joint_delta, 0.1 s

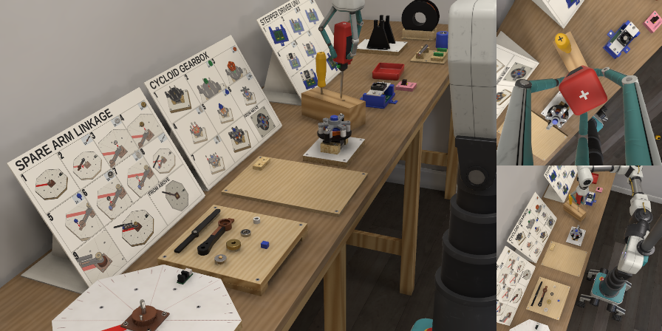R joints 96 75 -81 113 -95 100 24, 454 -367 198, 12 -13 -98, -97 -22 -9, 38, tips 0 -27 197, 36 6 200, 1 12 195. Torso joints 338. Camera -207 1316 770, 46 -77 -44, -87 -48 -6

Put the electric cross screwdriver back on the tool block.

R499498500489496498491485t499534488i445472473m523479486
